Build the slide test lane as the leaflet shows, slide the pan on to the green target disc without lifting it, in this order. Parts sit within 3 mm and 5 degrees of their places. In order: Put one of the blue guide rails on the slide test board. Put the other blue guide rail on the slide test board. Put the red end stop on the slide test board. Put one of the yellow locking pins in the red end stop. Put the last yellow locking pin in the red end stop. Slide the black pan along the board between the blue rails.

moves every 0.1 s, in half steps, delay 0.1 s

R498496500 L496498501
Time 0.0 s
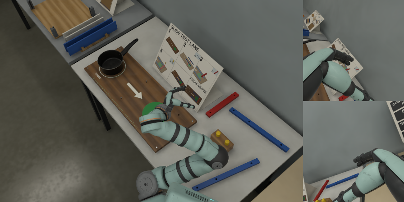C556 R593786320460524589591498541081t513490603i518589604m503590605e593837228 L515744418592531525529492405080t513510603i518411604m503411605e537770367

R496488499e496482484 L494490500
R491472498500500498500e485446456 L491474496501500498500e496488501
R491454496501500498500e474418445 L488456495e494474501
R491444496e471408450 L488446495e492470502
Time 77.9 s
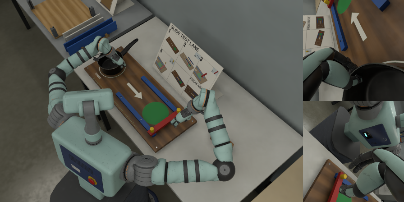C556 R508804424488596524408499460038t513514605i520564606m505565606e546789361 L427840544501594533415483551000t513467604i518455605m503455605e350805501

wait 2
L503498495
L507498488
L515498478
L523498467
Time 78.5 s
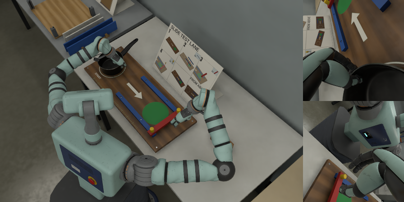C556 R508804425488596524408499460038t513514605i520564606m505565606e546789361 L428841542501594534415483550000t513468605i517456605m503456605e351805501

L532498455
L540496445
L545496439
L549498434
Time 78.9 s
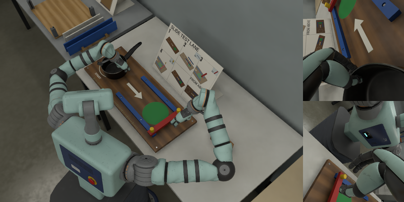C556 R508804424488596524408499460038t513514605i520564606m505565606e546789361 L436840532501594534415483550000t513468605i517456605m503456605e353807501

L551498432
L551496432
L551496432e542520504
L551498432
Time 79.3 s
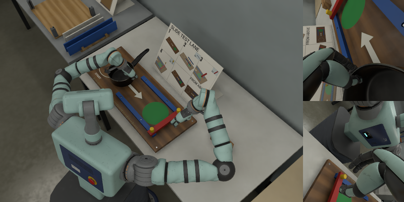C556 R508804424488596524408499460038t513514605i520564606m505565606e546789361 L447840518501594534415482550000t513468605i517456605m503456605e360810502

L549498432
L549498432t501494498i500503499m500500501
L549496432
L549498432
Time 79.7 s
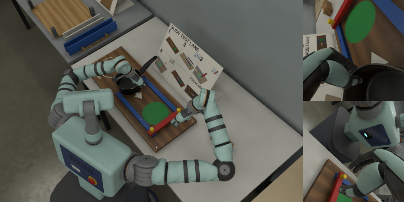C556 R508804424488596524408499460038t513514605i520564606m505565606e546789361 L459841503501594534415482550000t513468605i517456605m503456605e371812502

L551498432
L549496432
L549496432
L549498432
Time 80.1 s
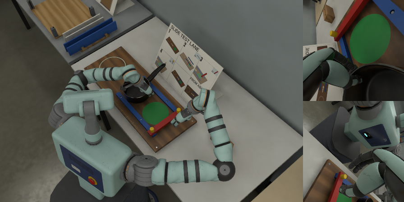C556 R508804424488596524408499460038t513514605i520564606m505565606e546789361 L470840488500594534415482550000t513467604i518455605m503455606e385814501

L549498432
L549498432
L547496433
L546496435
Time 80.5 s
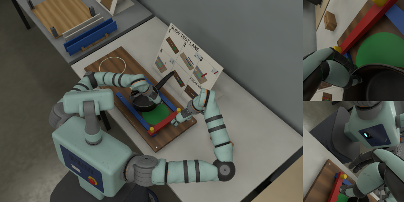C556 R508804424488596524408499460038t513514605i520564606m505565606e546789361 L481841473500594534416482550000t513467604i518456605m503455606e400814497

L540498445
L534498454
L524496465
L515496476
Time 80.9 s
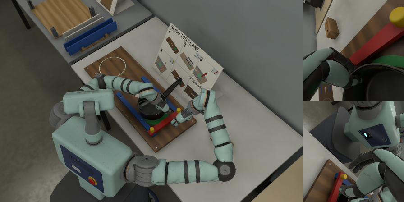C556 R509804424488596524408499460038t513514605i520564606m505565606e546789361 L490840461500594534416482551000t513467604i518455605m503455606e410813492

L507498486
L502498491
hold
hold
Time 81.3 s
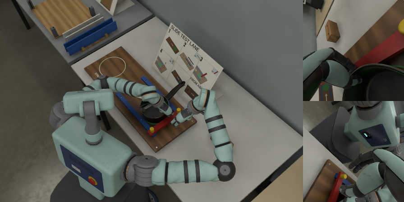C556 R509804424488596524408499460038t513514605i520564606m505565606e546789361 L492841459501594534415483551000t513467604i518456605m503455606e412813491

Lm500502499
hold
Lt501496498i500502499m500501499
L498498499t500498500i500501500m501500500
Lt500501500i500499500m500499500
Lt500501500i500498500m500498500
L498494499t500502500i500498500m500497500
L498488500t500502500i500497500m500497500
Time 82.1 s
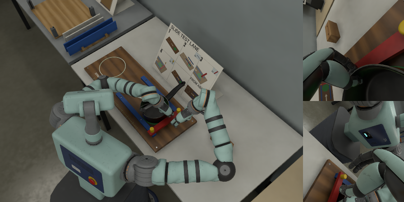C556 R509804424488596524408499460038t513514605i520564606m505565606e546789361 L492840458501594534416483551003t512470605i518454605m504454605e412813491

L498480500t500505500i500494500m500493500
L498470499t500510500i500489500m500489500
L498462499t500501500i500498500m500498500
L498462500t500504500i500495500m500496500
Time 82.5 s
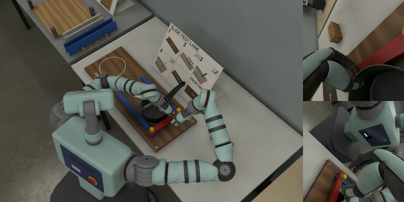C556 R509804424488596524408499460038t513514605i520564606m505565606e546789361 L493835458501594534416483551018t512476605i518446605m504445605e413810492

L494464501t500507500i500492500m500493500
L484452508t500514500i500486500m500486500
L471436516t500517500i500483500m500483500
L450434529
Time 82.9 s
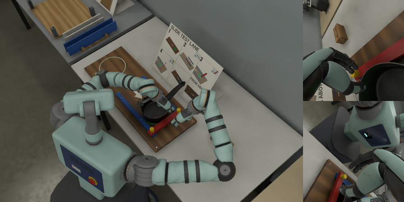C556 R509804424488596524408499460038t513514605i520564606m505565606e546789361 L489824460501594534415483551042t512488605i518433606m504433606e412803494

L430436540
L416442550
L411450555
L416456552
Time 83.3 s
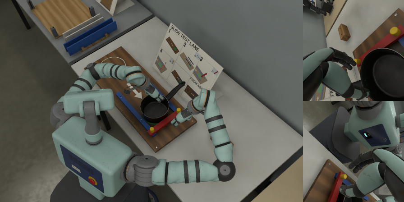C556 R509804424488596524408499460038t513514605i520564606m505565606e546789361 L475813469502594534415483551055t512494605i518427605m504427605e401798500

L428462543
L448472530
L468482518
L486490510
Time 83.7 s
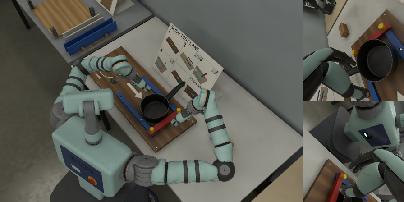C556 R508804424488596524408499460038t513514605i520564606m505565606e546789361 L461806478502594534416483551055t512495605i518427605m504427605e385795505

hold
L498498499
hold
hold
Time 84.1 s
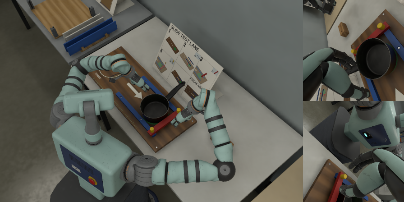C556 R509804424488596524408499460038t513514605i520564606m505565606e546789361 L461806479501594534416483551055t512495605i518427605m504427605e384794505

hold
hold
hold
hold
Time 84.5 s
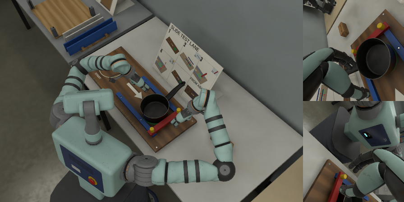C556 R509804424488596524408499460038t513514605i520564606m505565606e546789361 L461806479501594534416483551055t512495605i518427605m504427605e384794505

hold
hold
hold
hold
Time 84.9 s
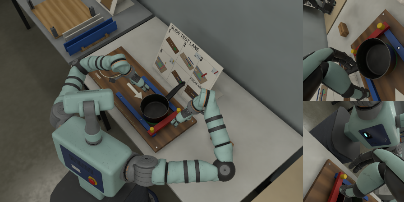C556 R509804424488596524408499460038t513514605i520564606m505565606e546789361 L461806479501594534416483551055t512495605i518427605m504427605e384794505

done
